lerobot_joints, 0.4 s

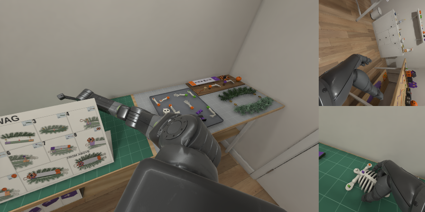R joints 49 31 -25 56 25 -54 59, 689 -399 14, 32 31 -89, 70 -72 0, 58, tips 15 -4 124, 15 95 125, 6 44 74, -10 40 67, -22 39 60. L joints -19 33 38 111 21 -44 137, 404 609 101, 100 0 -6, 4 -82 57, 96, tips 15 12 123, 21 -106 124, 4 -106 125, -13 -107 122, -28 -104 102. Torso joints 318. Base. Head -69 41. Camera 32 -78 555, 25 -70 -66, -93 -36 2
{"right_j1.pos": 49.3, "right_j2.pos": 31.0, "right_j3.pos": -24.5, "right_j4.pos": 56.2, "right_j5.pos": 25.5, "right_j6.pos": -54.3, "right_j7.pos": 58.9, "right_grip.pos": 60, "right_thumb_x.pos": 15.3, "right_thumb_y.pos": -3.7, "right_thumb_z.pos": 124.3, "right_index_x.pos": 15.3, "right_index_y.pos": 94.8, "right_index_z.pos": 125.0, "right_middle_x.pos": 5.9, "right_middle_y.pos": 43.8, "right_middle_z.pos": 74.3, "right_ring_x.pos": -10.3, "right_ring_y.pos": 39.7, "right_ring_z.pos": 66.5, "right_little_x.pos": -21.5, "right_little_y.pos": 38.6, "right_little_z.pos": 59.8, "left_j1.pos": -18.8, "left_j2.pos": 32.9, "left_j3.pos": 38.0, "left_j4.pos": 110.6, "left_j5.pos": 20.6, "left_j6.pos": -43.8, "left_j7.pos": 137.2, "left_grip.pos": 100, "left_thumb_x.pos": 15.1, "left_thumb_y.pos": 12.0, "left_thumb_z.pos": 123.1, "left_index_x.pos": 21.1, "left_index_y.pos": -105.7, "left_index_z.pos": 124.2, "left_middle_x.pos": 4.0, "left_middle_y.pos": -106.2, "left_middle_z.pos": 125.3, "left_ring_x.pos": -12.5, "left_ring_y.pos": -106.9, "left_ring_z.pos": 121.5, "left_little_x.pos": -28.1, "left_little_y.pos": -104.4, "left_little_z.pos": 102.2, "t1.pos": 318.3, "forward.pos": 0.0, "left.pos": 0.0, "turn_left.pos": 0.0, "pan.pos": -69.2, "tilt.pos": 41.1}

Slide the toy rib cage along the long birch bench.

{"right_j1.pos": 49.3, "right_j2.pos": 31.0, "right_j3.pos": -24.6, "right_j4.pos": 56.1, "right_j5.pos": 25.4, "right_j6.pos": -54.2, "right_j7.pos": 58.9, "right_grip.pos": 37, "right_thumb_x.pos": 14.8, "right_thumb_y.pos": 4.1, "right_thumb_z.pos": 124.1, "right_index_x.pos": 15.3, "right_index_y.pos": 84.3, "right_index_z.pos": 125.0, "right_middle_x.pos": 6.1, "right_middle_y.pos": 43.7, "right_middle_z.pos": 74.6, "right_ring_x.pos": -10.4, "right_ring_y.pos": 39.7, "right_ring_z.pos": 66.8, "right_little_x.pos": -20.7, "right_little_y.pos": 38.5, "right_little_z.pos": 60.1, "left_j1.pos": -18.8, "left_j2.pos": 32.9, "left_j3.pos": 38.0, "left_j4.pos": 110.6, "left_j5.pos": 20.6, "left_j6.pos": -43.8, "left_j7.pos": 137.2, "left_grip.pos": 100, "left_thumb_x.pos": 15.0, "left_thumb_y.pos": 11.9, "left_thumb_z.pos": 123.1, "left_index_x.pos": 21.1, "left_index_y.pos": -105.6, "left_index_z.pos": 124.2, "left_middle_x.pos": 4.0, "left_middle_y.pos": -106.2, "left_middle_z.pos": 125.3, "left_ring_x.pos": -12.6, "left_ring_y.pos": -106.9, "left_ring_z.pos": 121.5, "left_little_x.pos": -28.1, "left_little_y.pos": -104.4, "left_little_z.pos": 102.2, "t1.pos": 318.3, "forward.pos": 0.0, "left.pos": -0.1, "turn_left.pos": 0.0, "pan.pos": -69.1, "tilt.pos": 41.1}
